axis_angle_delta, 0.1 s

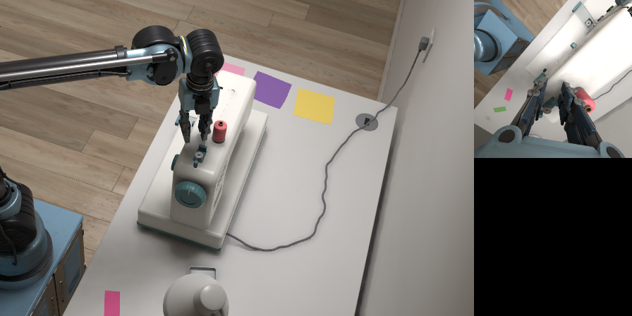R 652 249 1073, 0 0 -100, 84 54 0, 30. Camera 917 -823 2343, -9 63 -77, 95 29 13

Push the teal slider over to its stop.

position: 0.1 -0.2 -1.0; rotation: 0.71 0.59 -0.38 0.2
